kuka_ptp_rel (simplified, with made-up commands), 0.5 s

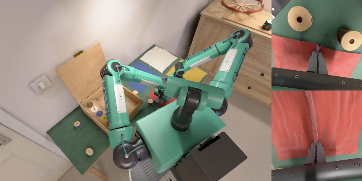R joints -46 125 18 130 88 -50 -51, 411 -342 13, -1 0 -100, 94 35 -1, 2. L joints 108 -15 -117 104 -78 56 40, 351 -166 13, 0 0 -100, 94 35 0, 2. Torso joints 535. Base. Camera -95 275 1019, 51 -27 -82, -49 -87 -2

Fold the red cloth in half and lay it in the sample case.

R: PTP_REL {A1 4.14, A2 -0.82, A3 -0.21, A4 1.17, A5 3.02, A6 -2.46, A7 -1.67}
R: GRIP(0.9)
L: PTP_REL {A1 1.83, A2 1.14, A3 2.34, A4 0.94, A5 1.77, A6 1.71, A7 -0.55}
